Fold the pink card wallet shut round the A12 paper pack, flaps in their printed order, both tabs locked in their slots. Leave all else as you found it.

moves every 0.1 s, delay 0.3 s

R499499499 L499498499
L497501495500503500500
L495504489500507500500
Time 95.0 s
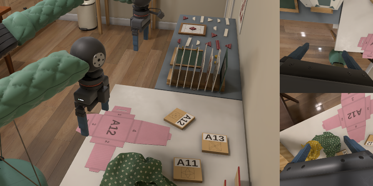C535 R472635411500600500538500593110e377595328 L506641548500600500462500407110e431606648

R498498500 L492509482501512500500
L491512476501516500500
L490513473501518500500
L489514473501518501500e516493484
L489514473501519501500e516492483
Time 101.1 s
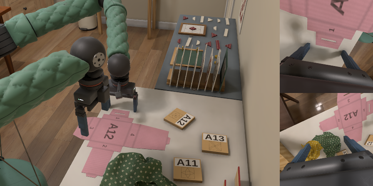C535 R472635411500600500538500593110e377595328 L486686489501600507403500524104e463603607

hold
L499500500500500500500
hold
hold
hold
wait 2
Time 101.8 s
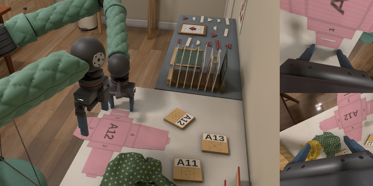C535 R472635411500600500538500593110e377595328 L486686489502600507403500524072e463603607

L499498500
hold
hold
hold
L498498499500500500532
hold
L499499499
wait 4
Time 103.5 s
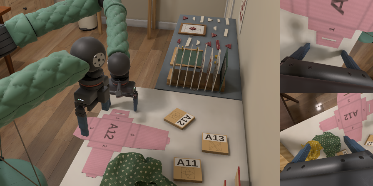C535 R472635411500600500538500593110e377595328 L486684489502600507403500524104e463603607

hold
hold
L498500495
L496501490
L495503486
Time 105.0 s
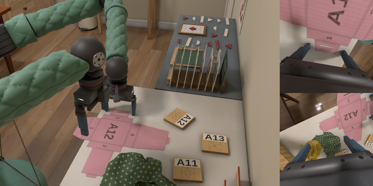C535 R472635411500600500538500593110e377595328 L484686484502600507403500524104e466602602

L499500499
hold
hold
hold
L502499502500501500500
L507497504500504500500
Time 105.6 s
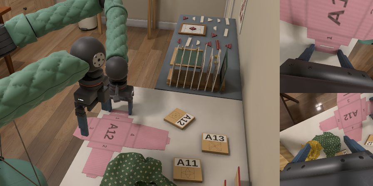C535 R472635411500600500538500593110e378595328 L484686484502600506403500524076e466602602

L516497507500508500500
L524497510500511500500
L528498512500513499500e500504502
L529498511500513499500
L522498508500510499500
L514498505500507500516
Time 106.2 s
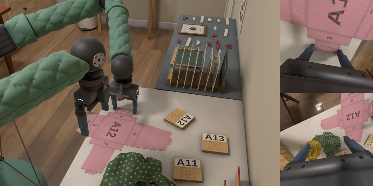C535 R472635411500600500538500593110e377595328 L492685487502600506407499536076e465604605

L506498502
hold
hold
hold
hold
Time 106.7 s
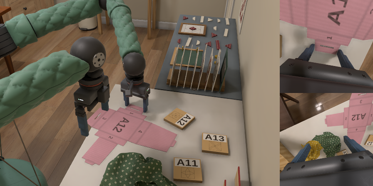C535 R472635411500600500538500593110e377595328 L501685490503600505412500548085e464605606

L499490500
L501481499500500500503
L512475494500502500500
L524476489500504500505e508492480
L537481484499505501500e512495473
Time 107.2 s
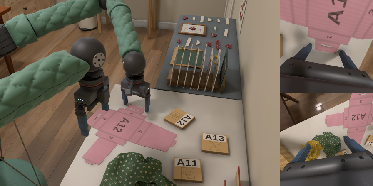C535 R472635411500600500538500593110e377595328 L501682490503600505412500548095e464604607

L543486481498506501504e514500470
L545490481498507501500e516504466
L545491481498507500504e515503465
L545493481498507500500
L545496481498506500500
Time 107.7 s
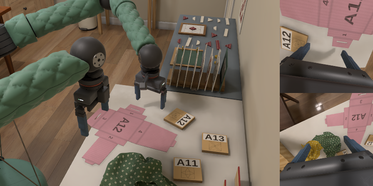C535 R472635410500600500538500593110e377595328 L520674482501600503417499556104e468601596

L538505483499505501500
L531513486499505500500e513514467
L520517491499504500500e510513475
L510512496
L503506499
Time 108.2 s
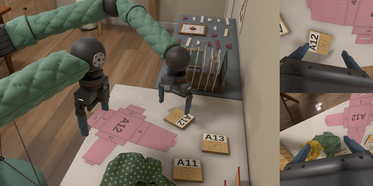C535 R472635411500600500538500593110e377595328 L539674474499600501423499564108e473604583

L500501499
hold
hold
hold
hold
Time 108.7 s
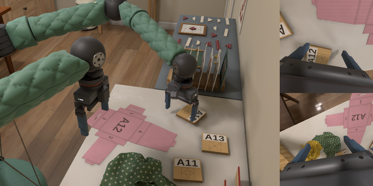C535 R472635411500600500538500593110e377595328 L544679472500600500425500566108e475606579

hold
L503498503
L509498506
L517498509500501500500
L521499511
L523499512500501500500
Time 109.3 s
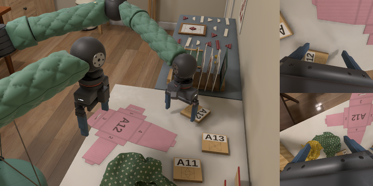C535 R472635411500600500538500593110e377595328 L544679473500600500425500566108e475607579

L522500512e505508486
L516505509500501499500e505508487
L508511504e505511488
L503513502e505512489
L500510501
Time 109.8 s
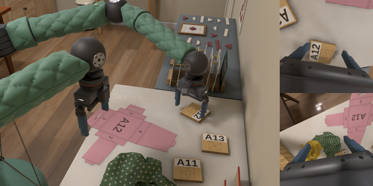C535 R472635411500600500538500593110e377595328 L555680478499600500426500567108e476609577

hold
hold
hold
hold
L499492499
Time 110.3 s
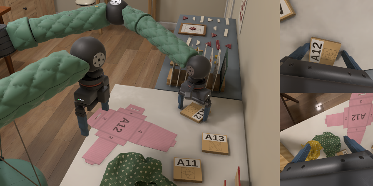C535 R472635411500600500538500593110e377595328 L558685480500600500426500567108e477611577

L499486499
L499483499
L498486500
L498490500
hold
hold
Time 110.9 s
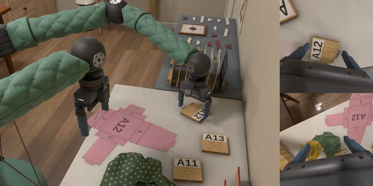C535 R472635411500600500538500593110e377595328 L558681479500600500426500567108e476609577

hold
L503498502
L508499505
L509505505
L507512504e505510487
L503513502500501500500
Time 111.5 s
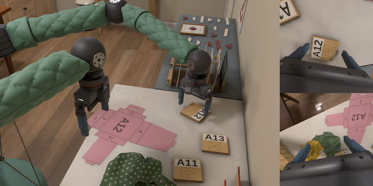C535 R472635411500600500538500593110e377595328 L558679480500600500426500568108e476609577

L501509501
L499504500
hold
L498498500
hold
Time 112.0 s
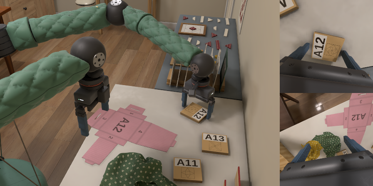C535 R472635411500600500538500593110e377594328 L562684482500600500427500568108e477612576

hold
hold
L499498500500500500478
hold
hold
hold
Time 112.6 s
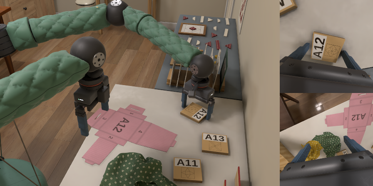C535 R472635411500600500538500593110e377594328 L562685482500600500427500568108e477612576

R499500501501502500500 L499496499
R498503503502506500500 L499491499
R498506506503511501500 L499483499
R498508508504515502500 L498474500
R498509510505518502500 L492469499500499500500e500491493
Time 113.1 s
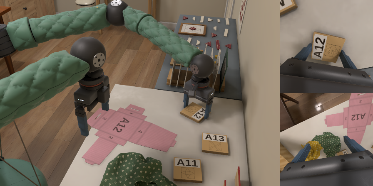C535 R472635411500600501539500592110e377595328 L562685482500600500427500568089e477612576

R497510510506518501500 L483471496500498500500e499489496
R497510510506518501500 L474478493501498500500e497491501
R498509510505518502500 L467487492501497500500e498495503
R499509510505518502500 L464494491500497500500e499499504
R499509511505517502500 L463498491500497500500e499500504
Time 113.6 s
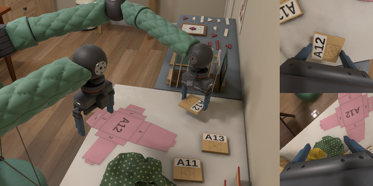C535 R471641416498599510566493574110e378598327 L556672480500600500425500567089e475605579

R498510510506517502500 L463498491500497501500e499500503
R498510510506518501500 L462498491500496501500e499500502
R499510509505518501500 L463498491500496500500e500500500
R499509510505518502500 L463498491500497500500e500501501
R499510510505518502497 L463498491500497500500e500499500
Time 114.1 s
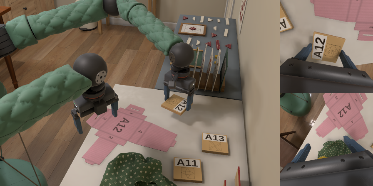C535 R471647422500598520587490549110e378601326 L538671476500600500421500562089e472602585

R499510510506518502500 L463499491500497501500e500499499
R499509510506518501500 L463498491500497501500e500499499
R499509510505518501500 L463498491500497500500e501500497
R499510510505518501500 L462498491500496500500e501499497
R499511510506518502500 L462499491500496500500e501499496
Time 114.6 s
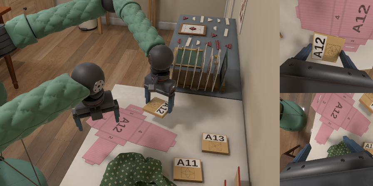C535 R472652427504596528598491518107e377604325 L519671472500600500418500557089e471600588

R499511509506518502500 L463500491500497501500e502500495
R499511509505517502500 L464502491500497501500e502500495
R500511510505518501500 L465506491500497500500
R500513510505518501500 L466511492500497500500
R500515509505517502500e503508500 L472514494500498500500
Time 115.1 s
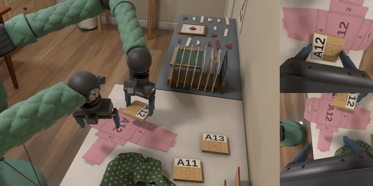C535 R472658432510593534599493488107e376606324 L502671468500600500415500553089e470598589

R500518508505516502500e503508500 L479515495500498500500
R499517507504513501500e504509501 L486513496
R499513505503510501500e504508501 L490509497
R499507503502506500500 L494505499
R499502501 L497501500
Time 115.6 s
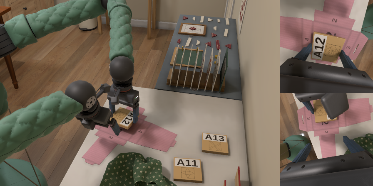C535 R472666437519591538591499459107e376607323 L489678465500600500413500548089e471599588

hold
L499498500500499500500
hold
hold
hold
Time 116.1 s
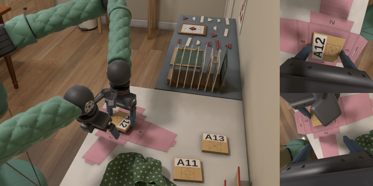C535 R472669438521590538588500452107e376609323 L487681464500600500413500548089e471600587

hold
R498497500
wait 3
L499501500
L499503501
L498506501
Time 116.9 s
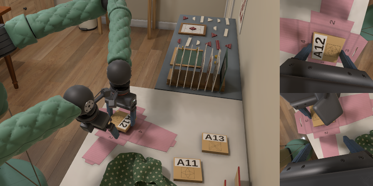C535 R472669438521590538588500452107e376608323 L487681464500600500412500548089e471600587

L498507501
L499506500
L499503500
L499501500
hold
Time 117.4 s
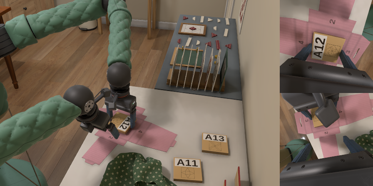C535 R472669438521590538588500452107e376608323 L486684465500600500412500548089e471601587

hold
L499498500500499500517
hold
hold
L498499500
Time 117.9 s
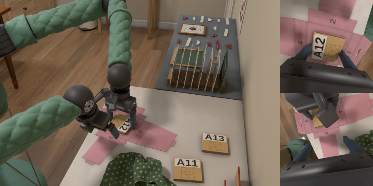C535 R472669438521590538588500452107e376608323 L487685465500600500412500547094e472602587

hold
hold
hold
R501501504 L499488500e500494496
R504503510 L500477502500500500476
R508504519 L506471513
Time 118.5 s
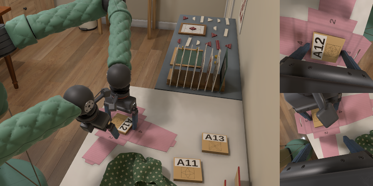C535 R472669438521590538588500452107e376608323 L486685465500600500412500547106e472602588

R512505526 L513475526500500500460
R515507532 L519482537500500500460e489502528
R516508534500499500500 L521490541500500500460e489506529
R516507533 L522495543501500500470e489509529
R515506530 L521497541501500500468e489509527
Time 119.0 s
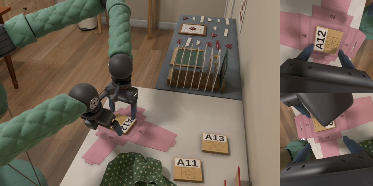C535 R475671444521590538588500452107e383609328 L489675470500600500412500547071e469599593

R512508525 L520503540502500499500e491511522
R509510518 L518510536504500498500e494510516
R505509510 L512515525505500497500e499508506
R502508505 L506514513504500497500e503506497
L501509504
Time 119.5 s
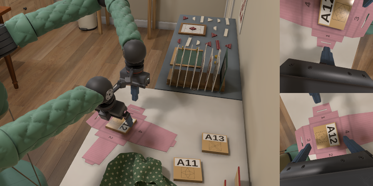C535 R484676461520590538588500453107e398611341 L502674493500600501412500547000e461602612

hold
hold
hold
R499505499 L499503497
R499511498 L499509495
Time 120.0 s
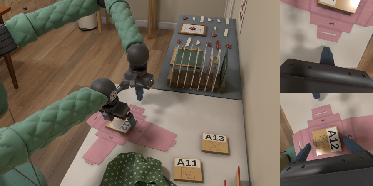C535 R486679463520590539588500453107e399612342 L504680498503600506412500547000e460604613

R499512497 L498512495
R500507498 L498510497
R499505500 L498506498
R498504500 L498503499
R498503500e504503504 L498502499
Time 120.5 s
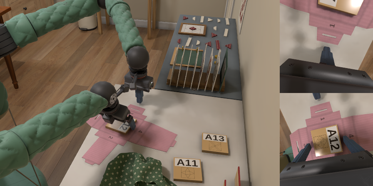C535 R486683463520590539588500453107e399614342 L504683497503600505412500547000e461605612

R498504499e504503504
Re503505502 L498500497
L497499495
L496499494
L497499495
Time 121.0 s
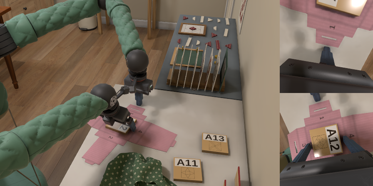C535 R486684463521590539588500453107e399614342 L504686497503600506412500547000e462606611

L498499497
hold
hold
R499505500 L498497498500500500500
L497495497
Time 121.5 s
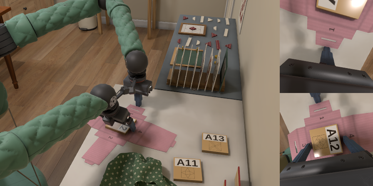C535 R486684463521590539588500453107e399614342 L503686495503600506412500547000e463606610

L497492496499500501500
L497490495498501501500
R499505501 L496488495496501502500
L496488494495500502500
L495489493496500502500e501499497
L495489492497500501500
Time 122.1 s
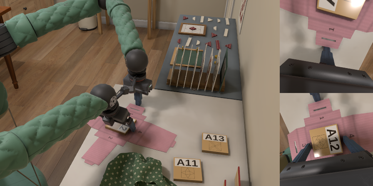C535 R486684462521590539588500453107e399614342 L503684495503600506412500547000e463605609

L494490490
L493493490499500501500
L493495488497500502500
L493496487495500503500
L492498487494500503500
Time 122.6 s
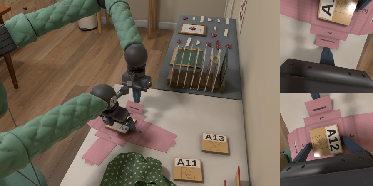C535 R486684462521590539588500453107e399614342 L501679491501600500412500548000e462604610

L491500486494500503500
L492503487494500503500
L493505489495500503500e504505495
L495507491495500502500
L495507492496500502500
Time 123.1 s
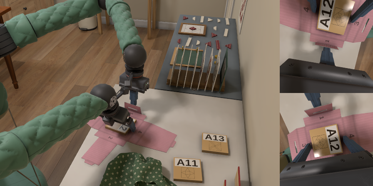C535 R486684462521590539588500453107e399614342 L497678484495600491412500548000e463606609

L497505496
L498501498499500501500
hold
hold
L500495502501500499500
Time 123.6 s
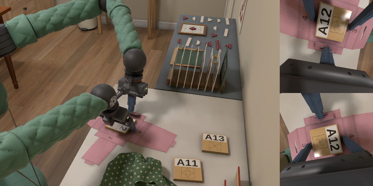C535 R486684462521590538588500453107e399614342 L495682481492599485412500548000e464608608

L502492505502500498500
L505491511504500498500
L508493516505500497500
L510498520507500496500
L509505519508500496500
